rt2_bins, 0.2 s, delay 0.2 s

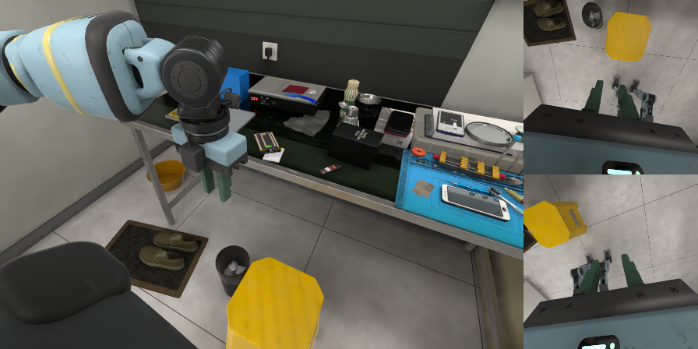R 421 -268 193, 0 1 -100, -1 -100 -1, 38. L 421 286 192, 0 0 -100, -2 -100 0, 28. Base. Camera 202 46 504, 63 41 -66, 55 -84 0

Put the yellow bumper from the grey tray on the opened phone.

0 128 128 128 128 128 128 166 128 128 128 128 128 128 191 124 145 126
